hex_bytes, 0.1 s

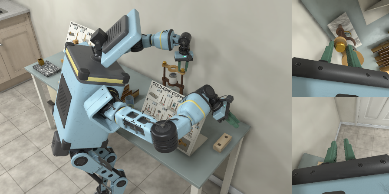R 393 856 894, 73 64 -25, -33 0 -95, 19. L 214 914 1466, -1 100 0, -100 -1 -4, 33. Base. Camera 1207, -2 61 79, 100 3 0

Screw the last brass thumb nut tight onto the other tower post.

800800800800800800D357FF7FF8007ED80C58AB25800800800
